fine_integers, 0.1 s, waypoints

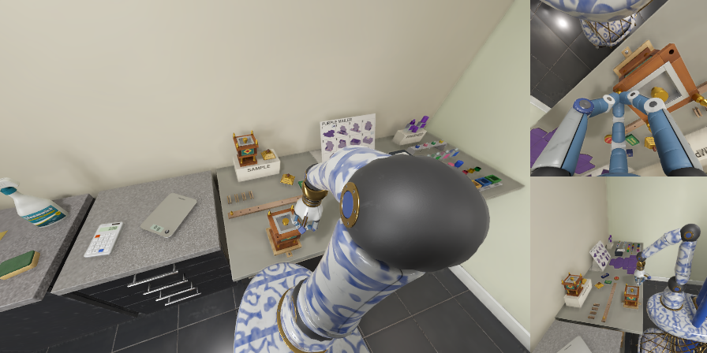R 305 -101 172, -1 0 -100, 93 36 0, 0, tips 0 -6 146, 7 4 146, -7 4 146. Base. Camera 18 129 760, 68 -19 -70, -27 -96 0
30473,-10085,17241,-17799,-25800,16,0,0,-568,14590,718,408,14609,-736,414,14634,0,0,0

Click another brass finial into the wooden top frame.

30713,-9943,16656,-17798,-25798,17,1317,0,1174,13518,-1374,-728,13032,1507,-815,12925,0,32,0
